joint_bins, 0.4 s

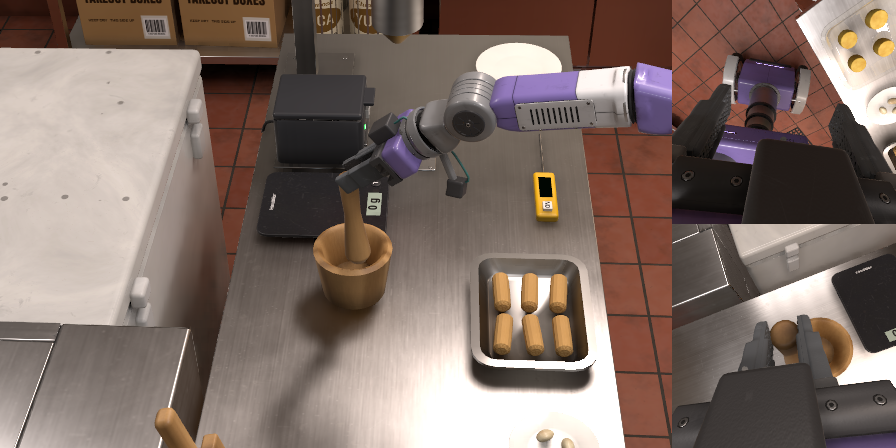R joints 35 15 -23 72 -8 28 3, 372 -743 1174, 41 -64 -65, -84 -54 1, 25. L joints -36 40 -1 59 -16 93 36, 464 -43 1182, 0 0 -100, 0 -100 0, 94. Torso joints 217. Camera 1160 211 2163, -47 -59 -66, -76 65 -4

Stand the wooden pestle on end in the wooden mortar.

155 132 138 132 148 105 110 54 128 128 128 128 128 128 128 255 128
